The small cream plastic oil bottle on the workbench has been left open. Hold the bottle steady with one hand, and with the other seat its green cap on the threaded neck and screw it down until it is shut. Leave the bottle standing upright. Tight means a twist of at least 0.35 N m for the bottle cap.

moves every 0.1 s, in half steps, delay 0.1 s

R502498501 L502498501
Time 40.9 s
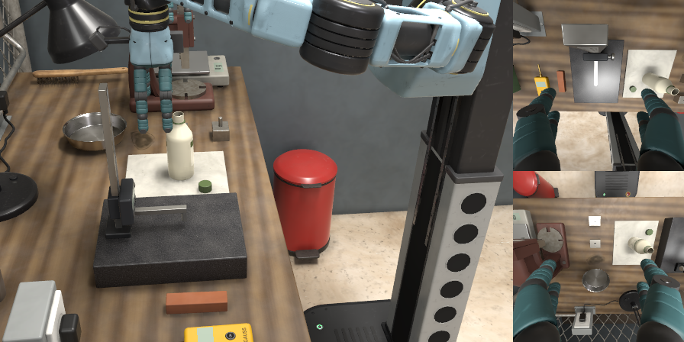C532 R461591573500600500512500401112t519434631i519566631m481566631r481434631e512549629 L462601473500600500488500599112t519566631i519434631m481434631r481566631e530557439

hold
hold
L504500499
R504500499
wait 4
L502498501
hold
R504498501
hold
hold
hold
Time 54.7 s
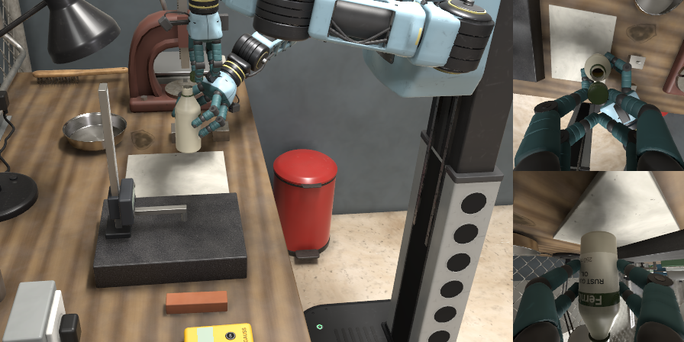C532 R467647546441550437573500432044t519470631i519530631m481532631r481469631e542617645 L476618548500600500475500597020t519518630i519481631m481495626r481505626e514562481

L499498496
L495500495
L490500494
L490502494
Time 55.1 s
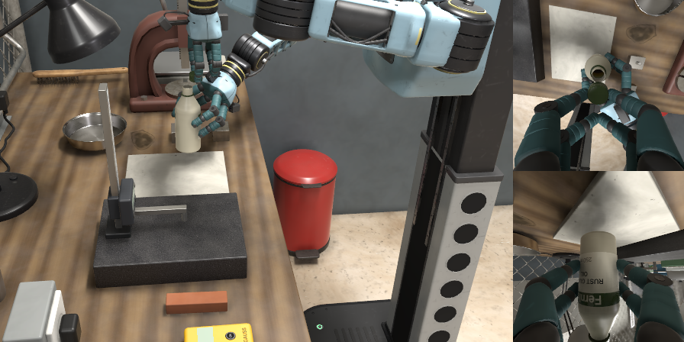C532 R467647546441550437573500432044t518470631i519530631m481531631r481469631e542617645 L476618548500600500475500597020t519518630i519481631m481495626r481505626e514562481

L490502494
L490502494
L490502494
L490502494
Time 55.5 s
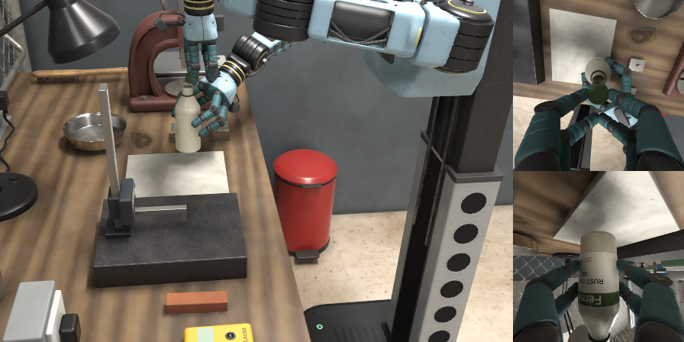C532 R467647546441550437573500432044t518470631i519530631m481531631r481469631e542617645 L474619548500600500475500597020t519518630i519481631m481495626r481505626e514562482

L490504494
L493506496
L497510497e499500506
L499512496
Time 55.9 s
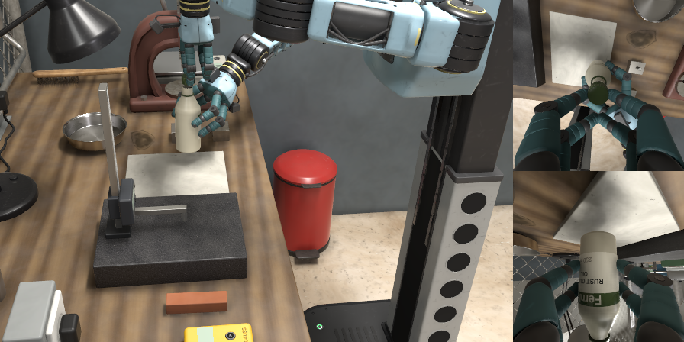C532 R467647546441550437573500432044t518470631i519530631m481531631r481469631e542617645 L472620547500600500475500597020t519518630i519481631m481495626r481505626e514563482

L501514498
L503514497
L503514497
L503512497
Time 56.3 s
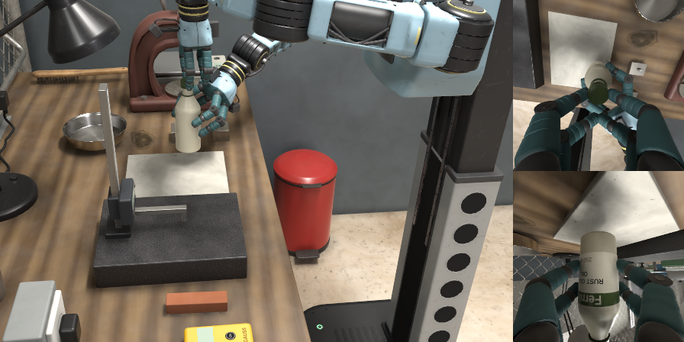C532 R467647546441550437573500432044t518470631i519530631m481531631r481469631e542617645 L472622547500600500475500597020t519518630i519481631m481495626r481505626e514563483

L503512497
L501510498
L501508498
L503508497
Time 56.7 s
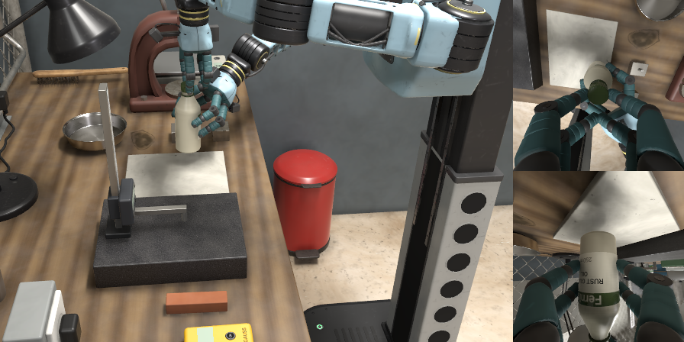C532 R467647546441550437573500432044t518470631i519530631m481532631r481469631e542617645 L472624547500600500475500597020t519518630i519481631m481495626r481505626e514564482

R504498499498502500500 L503508497
L503508497
hold
R502498500500500500500 L503498497
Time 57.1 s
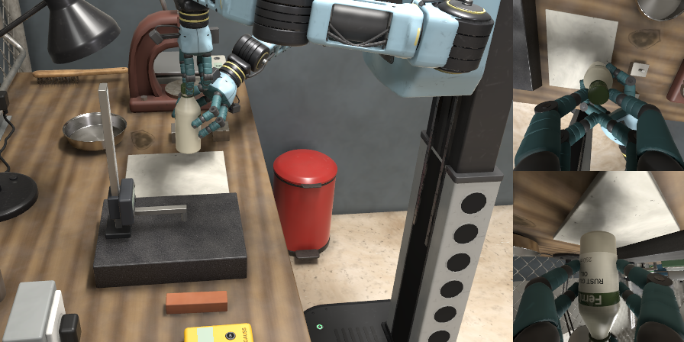C532 R467647546441550437573500431044t518469631i519530631m481532631r481469631e543617645 L472625547500600500475500597020t519518630i519482631m481495626r481505626e514565482

hold
hold
R504498499
hold
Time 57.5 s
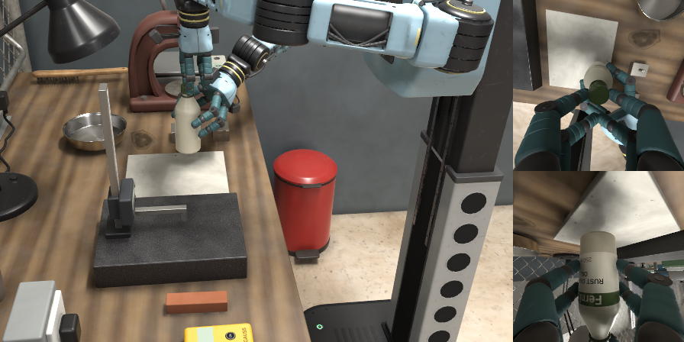C532 R467647546441550437573500431044t518469631i519530631m481532631r481469631e543617645 L472625547500600500475500597020t519518630i519482631m481495626r481505626e514565482

hold
L503500495500520500500t500477490i500535480m500520488r500480488
L504500491500540500500t500475488i500538477m500523485r500477485
L503500487500568500500t500474488i500539476m500523484r500477484
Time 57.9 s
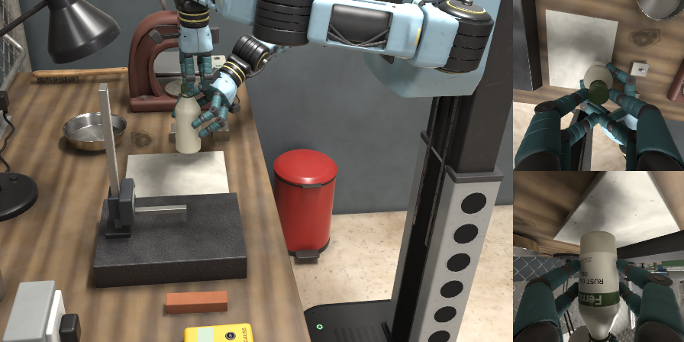C532 R468647546441550437573500431044t518469631i519530631m481532631r481469631e543617645 L472625547500600500477500597020t519518630i519482631m481495626r481505626e514565482

L502500483500588500500
L501500479500606500500e499506486
L497500476502620500500e499502486
L493500477502628500500
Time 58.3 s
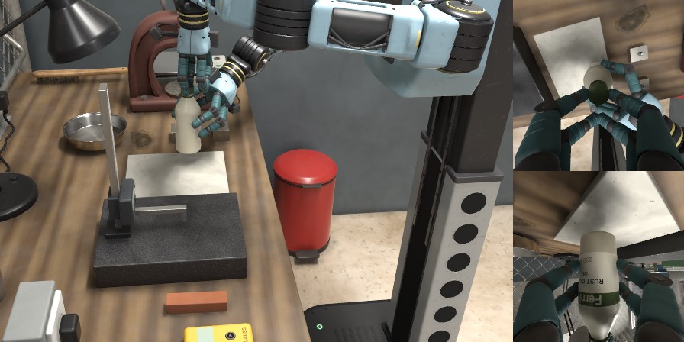C532 R468647546441551437573500431044t518469631i519530631m481532631r481469631e543617645 L472625545500600500520500598020t519518630i519482631m481495626r481505626e514566480

L489500480500632500500
L486500483500632500500
L484500485500634500500
L481502488500634500500e499510506
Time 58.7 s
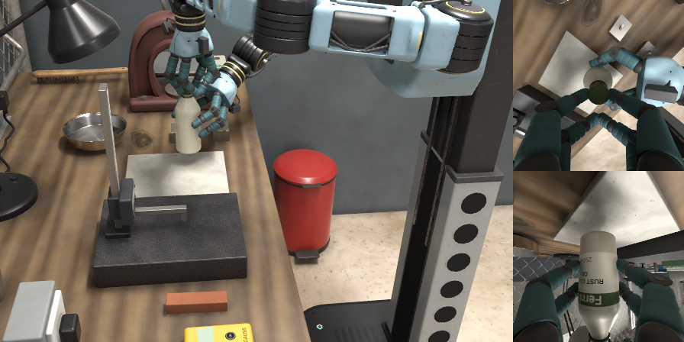C532 R468647546441551437573500431044t518470631i519530631m481532631r481469631e543617645 L470625542500600500573500568020t519518630i519482631m481495626r481505626e514567479

L480500492500634500500e499504515
L479500497500634500500
L480500501500634500500
L483500506500634500500
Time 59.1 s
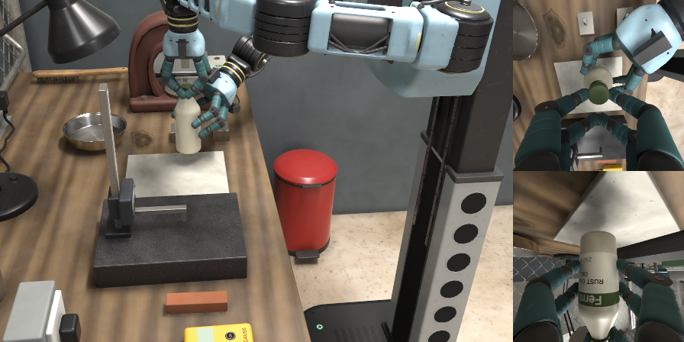C532 R467647546441551437572500431044t518470631i519530631m481532631r481469631e543617644 L467625540500600500600500502020t519518630i519482631m481495626r481505626e514568480

L484500510500634500500
L487500513500634500500e502502534
L489500515500634500500
L492500518500634502500
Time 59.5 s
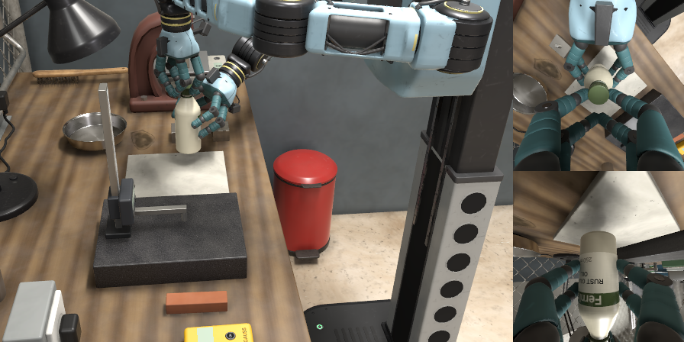C532 R467647546441551437572499431044t518470631i519530631m481531631r481468631e543617645 L463625542501600500569500428020t519518630i519482631m481495626r481505626e513569484

L496500519500634502500
L501500520500634500500
L503500520500632500500
L508500519500630500500e502500526
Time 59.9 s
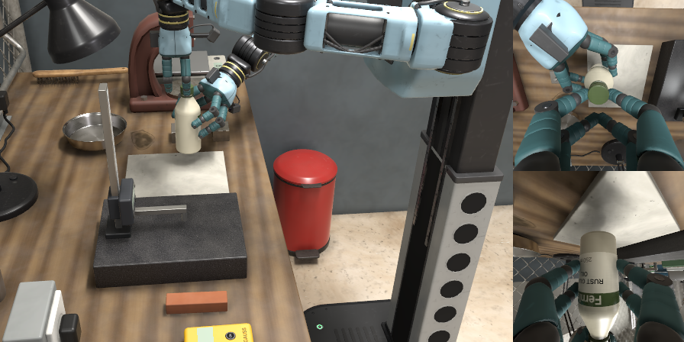C532 R467647546441551437572499431044t518469631i519530631m481531631r481468631e543617645 L462625545500600500503500400020t519518630i519482631m481495626r481505626e514570489

L510500518500624502500e502500516
L514500515500614502500e502500508
L515500511500602502500e500502502
L514500507500586500500e501500504
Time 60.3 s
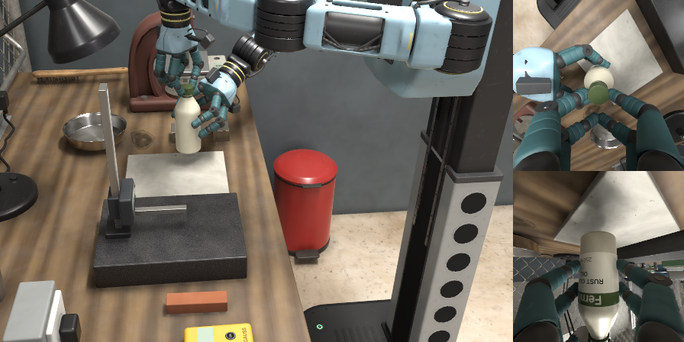C532 R467647546441551437572499431044t518469631i519530631m481531631r481468631e543617645 L462625548500600499445500416020t519518630i519482631m481495626r481505626e514570492

L513500505500574500500
L511500504500558500500
L511500502500546500500
hold
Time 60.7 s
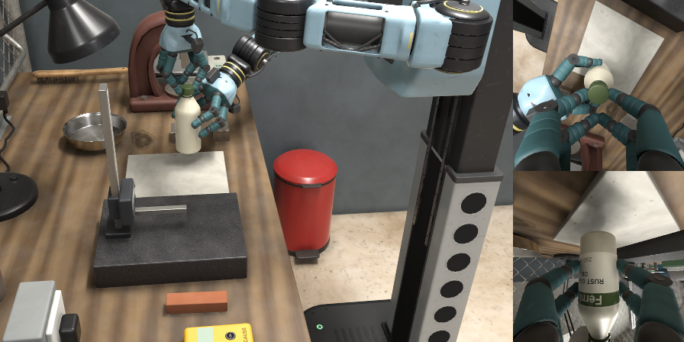C532 R468647546441551437572499431044t518470631i519530631m481531631r481469631e543617644 L464626550500600499411499454020t519518630i519482631m481495626r481505626e514570492

hold
L503500497502506500500
hold
hold
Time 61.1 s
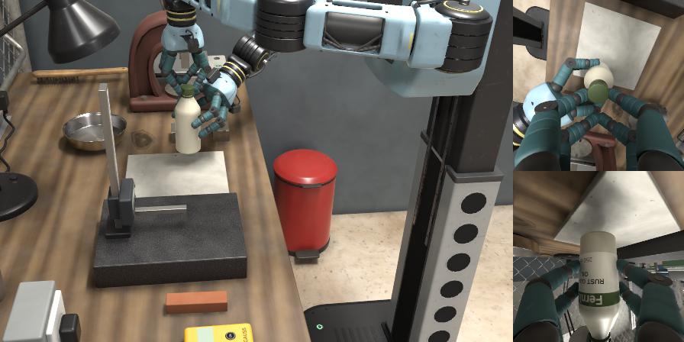C532 R467647546440551438572500431044t518470631i519530631m481532631r481469631e543617644 L465626550500600499407500464019t519518630i519482631m481495626r481505626e514570491

hold
L505500497500514500500
L508500498500528500500
L510500500500538500500
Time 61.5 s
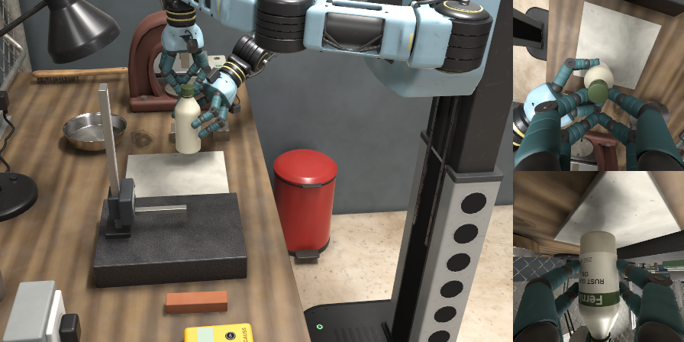C532 R467647546440551438572500431044t518470631i519530631m481532631r481469631e543617644 L465626550500600500406500467019t519518630i519482631m481495626r481505626e514570491

L510500500500538500500
L508500498500530500500
hold
hold
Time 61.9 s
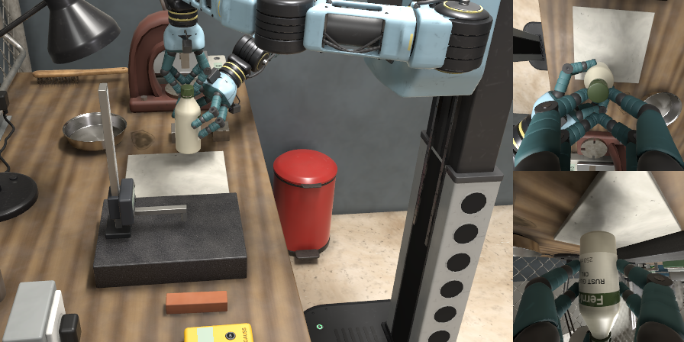C532 R467647546440551438572500431044t518470631i519530631m481532631r481469631e543618644 L466626551500600500401500484019t520517630i519482631m481495626r481505626e514571491

hold
Li501539475
hold
Lt499481492i501531484m500518489r500482489
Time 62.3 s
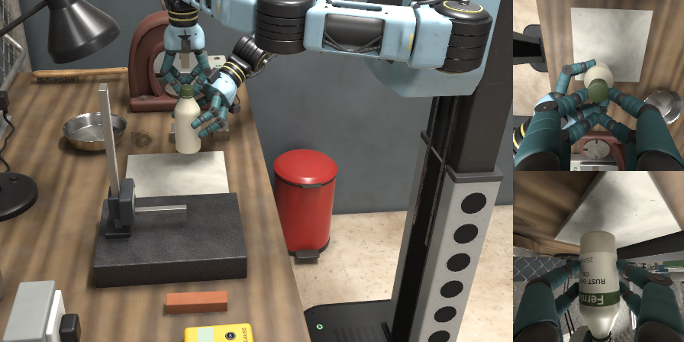C532 R467647546440551438572500430044t518470631i519530631m481532631r481469631e543618644 L466626551500600500401500486019t520517630i519482631m481495626r481505626e514571491

Lt500493498i500512496m500506497r500494497
Lt500501500i500499500m500499500r500501500
Lt500503500i500497500m500497500r500503500
Lt500505500i500496500m500496500r500504500
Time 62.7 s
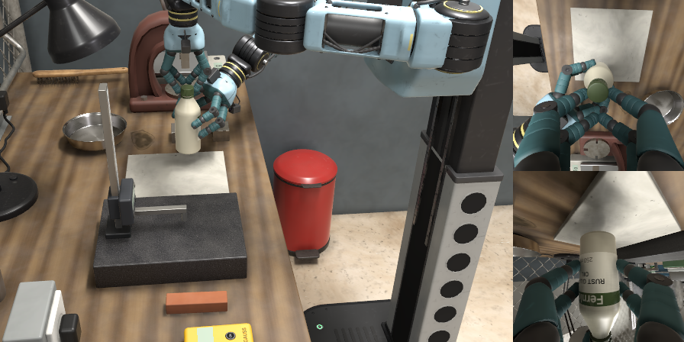C532 R467647546440551438572500431044t518470631i519530631m481532631r481469631e543618644 L466626551500600500401500487023t520519631i519479631m481493627r481507627e514571491

Lt499508500i500493499m500486502r500513502
Lt499505500i500493499m500485503r500515503
Li500496500m500487503r500513503
Li500500501m500492502r500508502
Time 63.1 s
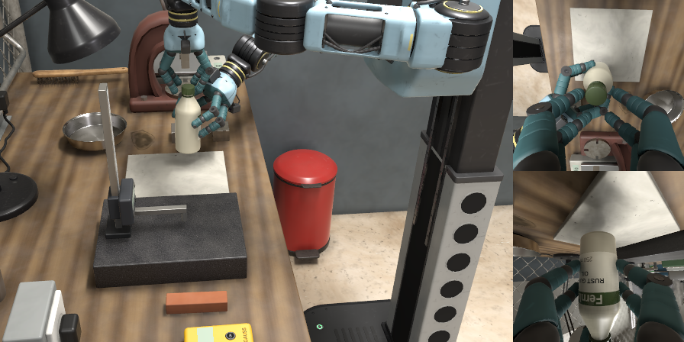C532 R468647546441550437572500431044t518470631i519529631m481532631r481469631e543617645 L466626551500600500401500487036t519526631i519473630m481483629r481517628e514571491

L507496496500508502500i500502501r500505502
L509494494502514501500m500497501r500503501
L507494494502514501500t500500501
hold
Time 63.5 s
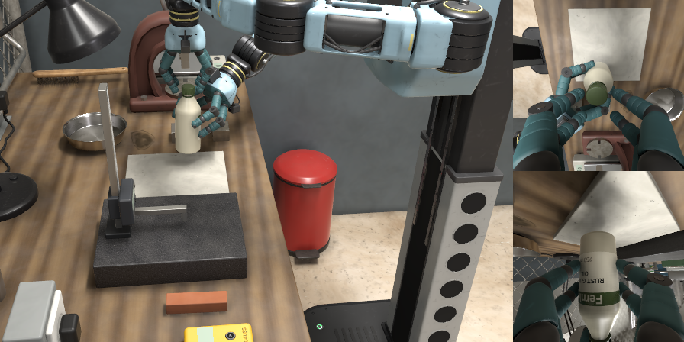C532 R468647546441550437573499431044t518470631i519529631m481532631r481469631e543617645 L466625550499600500400499492036t519526631i519474631m481475631r481525631e514571490

L503498497500504500500
hold
hold
hold
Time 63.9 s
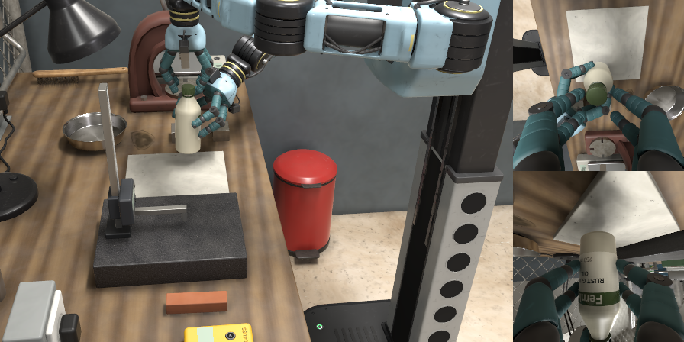C532 R468647546441550437573499431044t518470631i519529631m481532631r481469631e543617645 L466625550499600500400500494036t519526631i519474631m481474631r481526631e514571489

hold
hold
L503498497
L505498497
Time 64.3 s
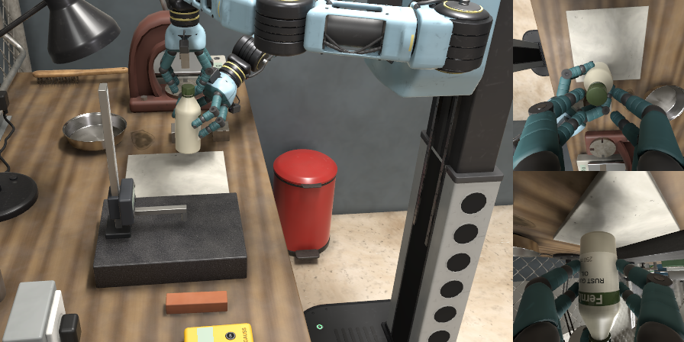C532 R468647546441550437573499431044t518470631i519529631m481532631r481469631e543617645 L466625550500600500400500494036t519526631i519474631m481474631r481526631e514571489

hold
hold
hold
L504500501
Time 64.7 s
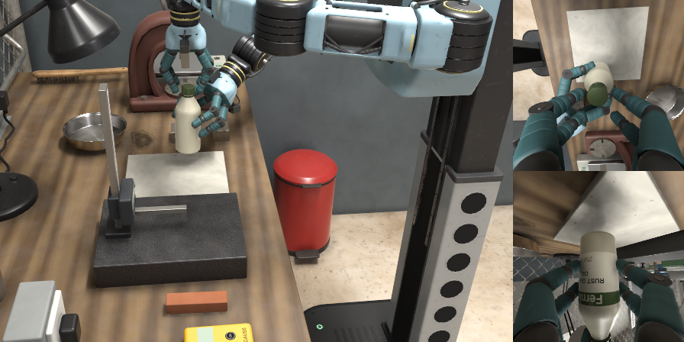C532 R468647546441550437573499431044t518470631i519529631m481532631r481469631e543617645 L467625550499600500400500494036t519526631i519474631m481474631r481526631e514571489

L505500505
hold
hold
hold
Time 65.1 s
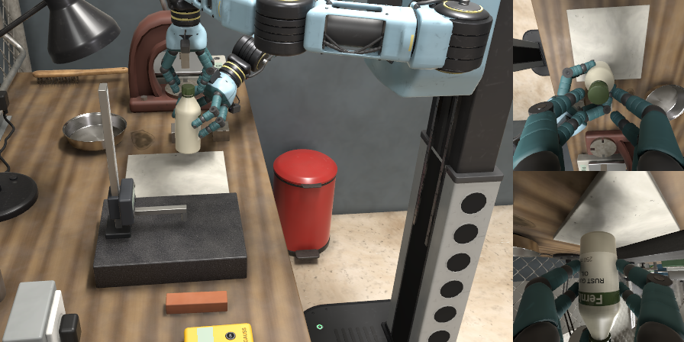C532 R468647546441550437573499431044t518470631i519529631m481532631r481469631e543617645 L467625551500600500400500494036t519526631i519474631m481474631r481526631e514571489

hold
Lt500493500i500507500m500506500r500495500
Rt501511498i499481495m499479494r499519496 Lt500496499i500505499m500504499r500497499
Ri499481495m499479494r499519496 Lt500488496i500518494m500517495r500483495
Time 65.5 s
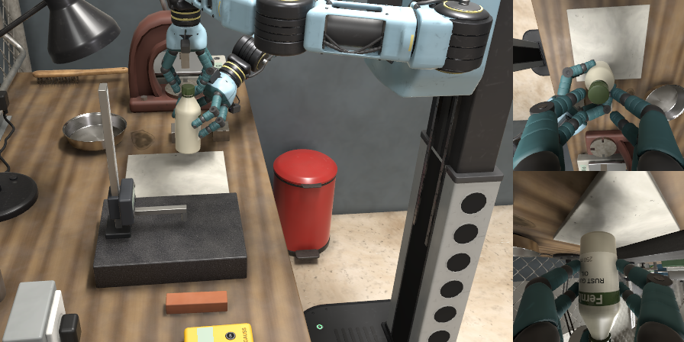C532 R468647546441550437573499431044t518470631i519529631m481532631r481469631e543617645 L467625551500600500400500494033t519524632i519475631m481475631r481525631e514571489

Ri499481494m499479494r499519495 Lt500494500i500505500m500504500r500496500
Ri499482494m499479494r499519495 Lt500501501i500498501m500502502r500498502
Ri499482495m499479494r499519495 Lm500500502r500500502
Lr500498501
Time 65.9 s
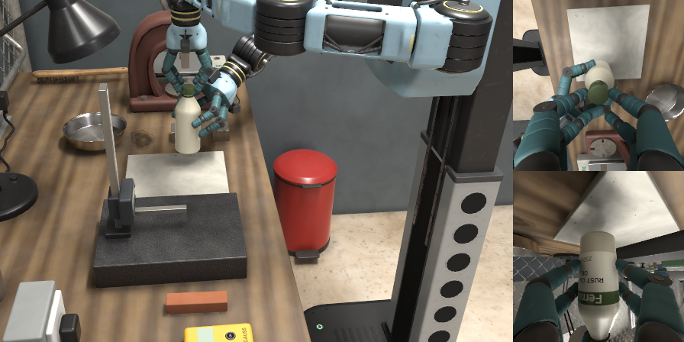C532 R468647546441550437573500431043t519470631i519529630m481531631r481468631e543617645 L467625551500600500400500494025t519521632i519479631m481483631r481517631e514571489

Lt500487496i500517494m500514494r500486495
Lt500477491i500531486m500527486r500474486
Lt500473486i500538478m500531479r500469479
Lt500477489i500535481m500521487r500479487
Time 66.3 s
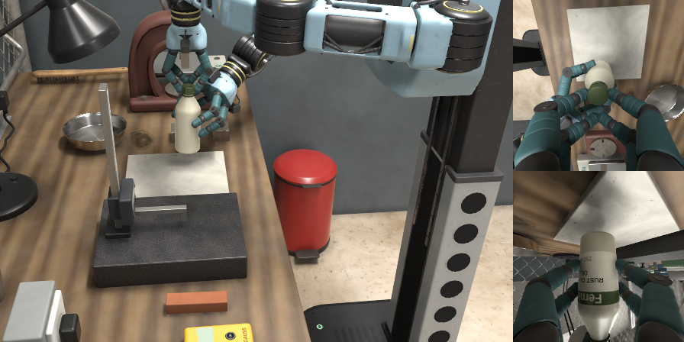C532 R468647546441550437573500431043t519470631i519529630m481531631r481468631e543617645 L467625551499600500400500494021t519518631i519481631m481495627r481506627e514571489

Lt500480491i500532483m500517489r500483489
Li500531484m500516490r500484490
Lt500481492i500531485m500515491r500484491
Lt500482492i500530485r500485491
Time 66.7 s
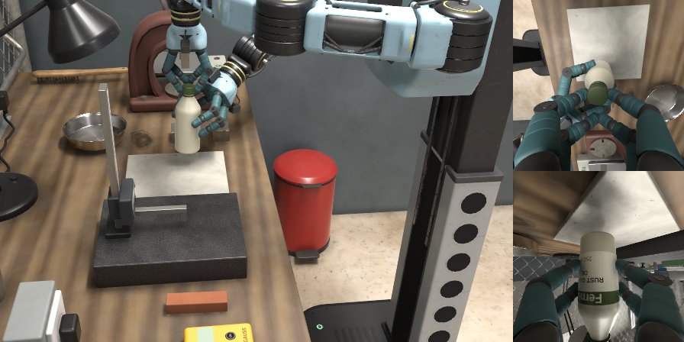C532 R468647546441550437573500431043t519470631i519529630m481531631r481468631e543617645 L467625551500600500400500494020t519517630i519481631m481495626r481506627e514571489

hold
Li500529486m500514492
Lt499479491i500534482m500518489r500481489
Lt499476488i500538477m500522485r500477484
Lt500475488i500539476m500523484r500476484
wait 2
L506498499500516500500
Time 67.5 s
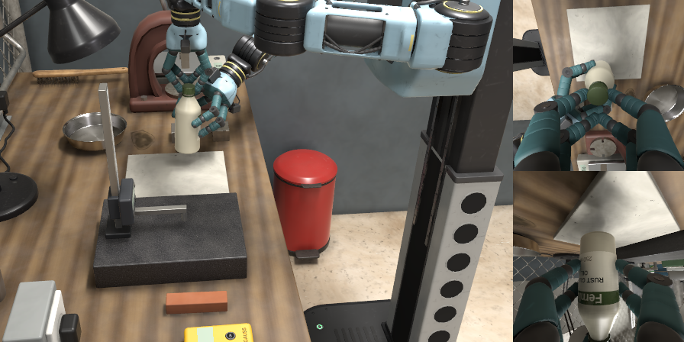C532 R468647546441550437572500431043t519470631i519529630m481531631r481468631e543617645 L467625551500600500400500494020t519517630i519481631m481495626r481505627e514571489

L508498498500532500500
L510498498500546500500e500492500
L512498497500548500500e498494500
L509498496500538500500
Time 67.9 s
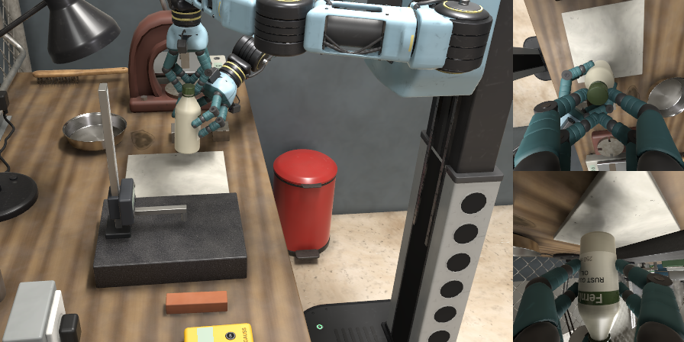C532 R468647546440550437572500431042t519470631i519529630m481531631r481469631e543617645 L467626551500600500400500507020t520517630i519481631m481495626r481505627e514571489

hold
hold
hold
R503498497500498502500
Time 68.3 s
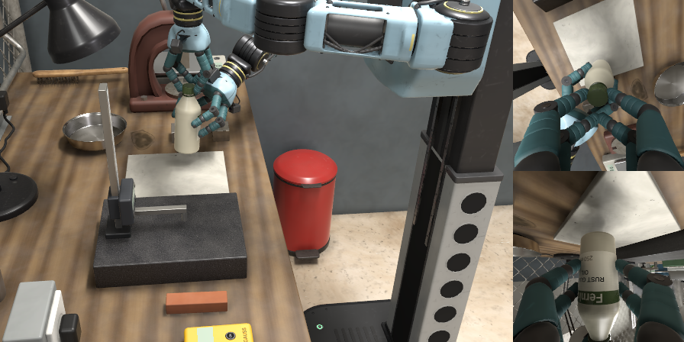C532 R467647546440550437572499431042t520470630i519529630m481531630r481469631e543617644 L468626551500600500403500523020t520517630i519481631m481495626r481505627e514570488

L504498499
hold
hold
hold
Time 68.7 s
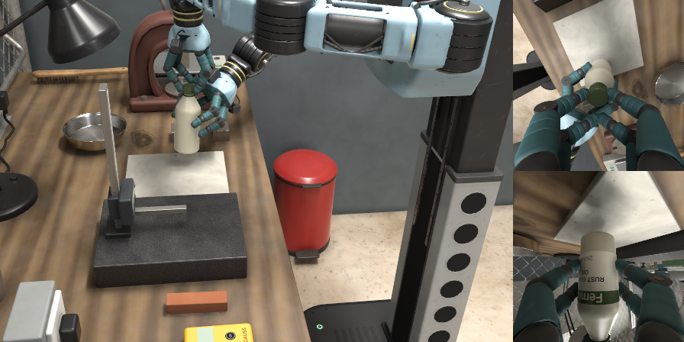C532 R467647546440550437572500431042t520470630i519529630m481531630r481469631e543617644 L468626551500600500403500523020t520517630i519481631m481495626r481505627e514570488

R502498500 L505498497500514500500
L505498497500526500500
L507498496500536500500
L507498496500538500500i501539476
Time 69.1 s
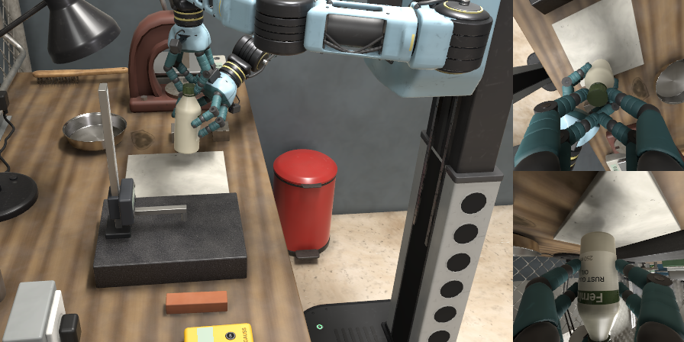C532 R467647546440550437572500431042t520470630i519529630m481531630r481469631e543617644 L468625551500600500403500526020t520517630i519481631m481495626r481505627e514570488

L507498496500530500500i501539476
Li501539476
Lt499478489i501538476
R503498497 Li501538476
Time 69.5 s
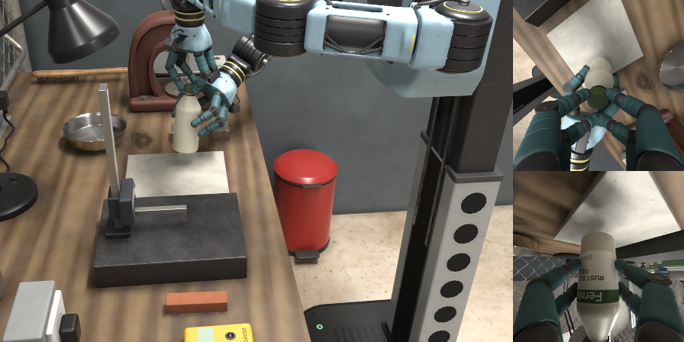C532 R467647547440550437572500431041t520471630i519528630m481530630r481468631e543617645 L469626551500600500409500543017t520515630i519482630m481495626r481505627e514570488

Li501538476
Li502537476
Lt499483493i501530484m500518489r500482489
Lt500494498i501511496m500506497r500493497
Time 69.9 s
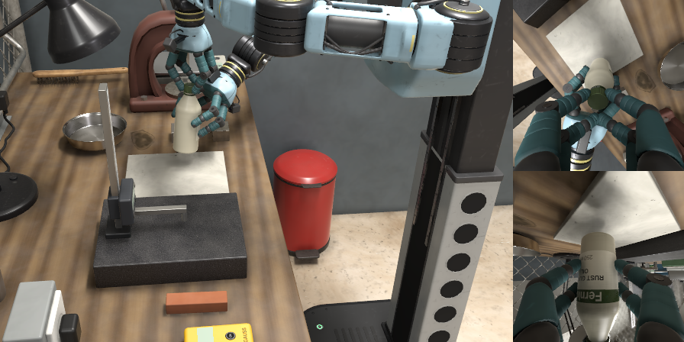C532 R467647546440550437573500431041t520471630i519528630m481530630r481468631e543617645 L469626550500600500410500544017t519515630i519483630m481495626r481505627e514570487

Rt499510498i501483495m501481495r501520495 Lt500501500i500499500m500499500r500501500
Lt500503500i500497500m500497500r500503500
Lt500505500i500496500m500496500r500505500
Lt500514501i500488500m500482503r500517503
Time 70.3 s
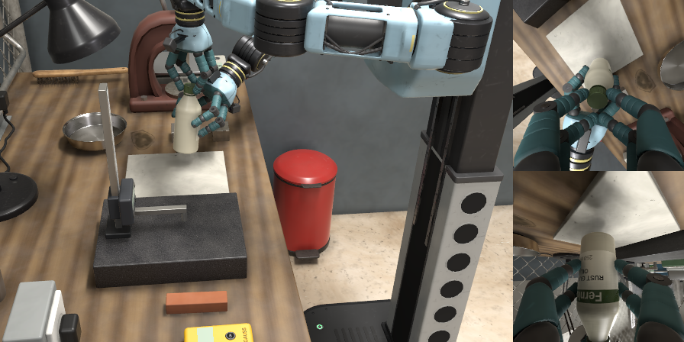C532 R467647546441550437573500431041t519471630i519528630m481530630r481468631e543617645 L469625551500600500410500544021t519517630i519480631m481494627r481507627e514570488

Lt499512501i500488500m500481504r500518504
Lt499507501i500494500m500483503r500516503
Li500499500
Ri501484495m501481495r501520495 Lm500494501r500505500
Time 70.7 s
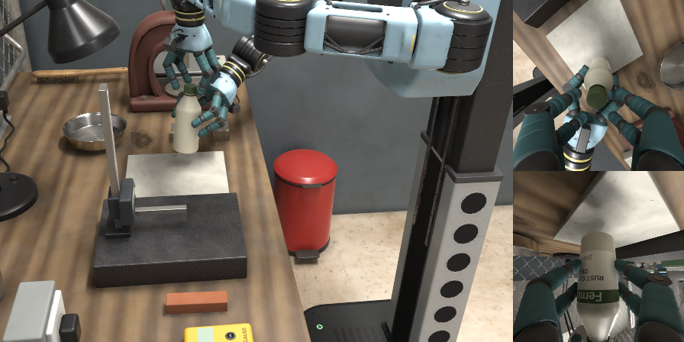C532 R468647546441550437573500431041t519471631i519528630m481530630r481468631e543617645 L469625551500600500410500545044t519530631i519469631m481478630r481522630e514570488

Lr500503500
R503498495501500498500 L501496494500494500500
R502498489503500497500i501484496m501480495r501520495 L499494488500484500500
R499498478507500494500i501484496m501480495r501520495 L492488475500466500500
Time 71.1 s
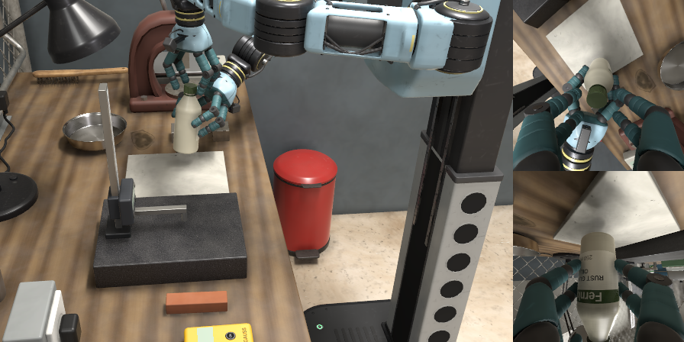C532 R468647546441550437573500431041t519471631i519528630m481530630r481468631e543617645 L469625550500600500410500544044t518530631i519470631m481471631r481529631e514570488

R496498466512500491500i501484496m501481495r501520495 L488484464500448500500
R495500454515500486500i501484495m501480495r501520495 L481482453500428502500e498488474
R494502448517500486500i501484495m501480495r501520495 L475484444500414500500e500488471
R494508446516500488500i501484495m501480495r501520495 L474490442500408500500e500492471
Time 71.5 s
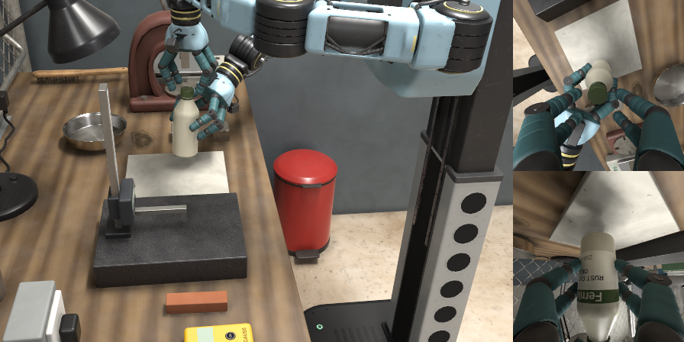C532 R467647543443555439573500431041t519471631i519528630m481530630r481468631e538619640 L468624547500600500403500526044t518530631i519470631m481470631r481529631e513570484

R496514448510500491500i501484496m501480495r501520495 L475500444500406500500e498498476
R496522458i501484496m501481495r501520495 L481512453500412500500
R499526467i501484496m501481495r501520495 L485522462498420500500
R501526477i502484495m501480495r502520495 L490526474498434500500
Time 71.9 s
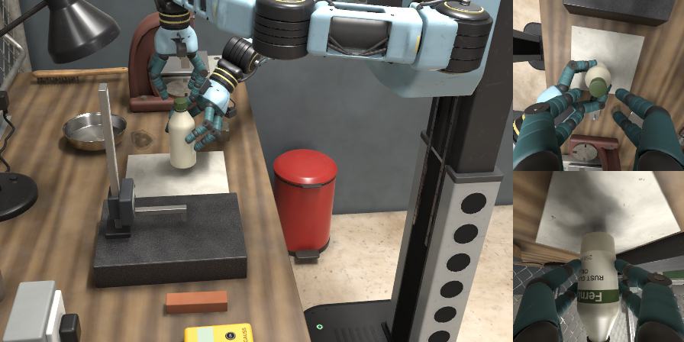C532 R465650534447563444573501431041t519471631i519528630m481530630r481468631e533622631 L463623537500600500404500471044t518530631i519470631m481470631r481529631e513569479

R501524485i502484495m502480495r502520495 L494524483498446500500
R503520493t499510498i502484495m502480495r502520495 L497518488500462500500
R503512497i502484496m502481495r502520495 L499514494500474500500
Ri502484496m502481495r502520495
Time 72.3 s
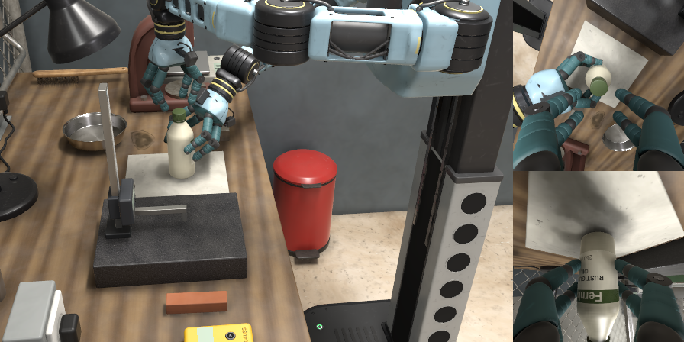C532 R465654531447564444573500431041t519470631i519528630m481530630r481468631e533624628 L461627534500600500419500442044t518530631i519470631m481470631r481529631e513571478

R502502500i502484496m502481495r502520495
Ri502484496m502481495r502520495
Ri502484496m502481495r502520495
Ri502484496m502481495r502520495
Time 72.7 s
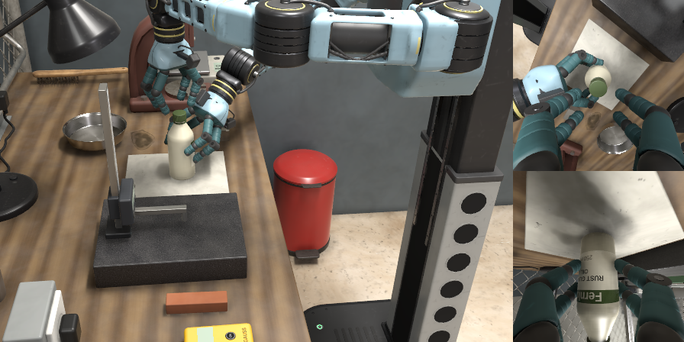C532 R465655531447563444573500431041t519471631i519528630m481530630r481468631e533624628 L461628534500600500423500437044t518530631i519470631m481470631r481529631e513571478

Ri502484496m502481495r502520495
R502498500i502484496m502481495r502520495
Ri502484496m502481495r502520495
Ri502484496m502481495r502520495
Ri502484496m502481495r502520495
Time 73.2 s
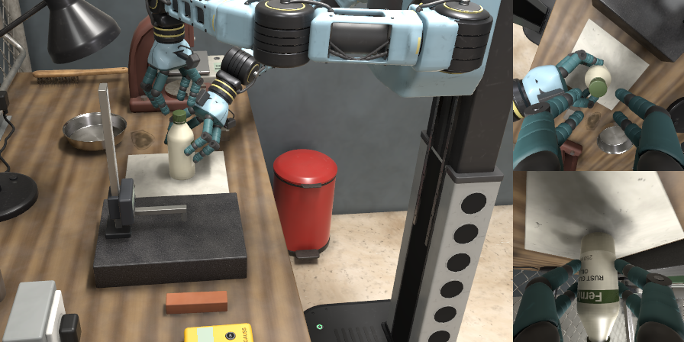C532 R465655531447563444573500431041t519471631i519528630m481530630r481468631e533624628 L460628534500600500423500437044t518530631i519470631m481470631r481529631e513571478

Ri502484496m502481495r502520495
Ri502484496m502481495r502520495
Ri502484496m502481495r502520495
Ri502484496m502481495r502520495
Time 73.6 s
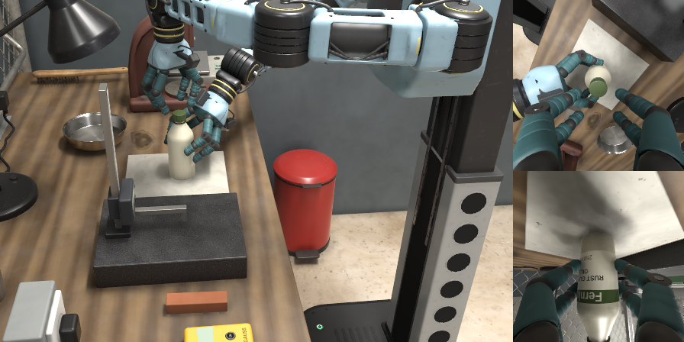C532 R465655531447563444573500431041t519470631i519528630m481530630r481468631e533624628 L460628534500600500423500437044t518530631i519470631m481470631r481529631e513571478

Ri502485496m502481495r502519495
Rt500505499i501493498m501491498r501509498
Rt500499500i500501500m500501500r500499500
Rt500498500i500502500m500502500r500498500
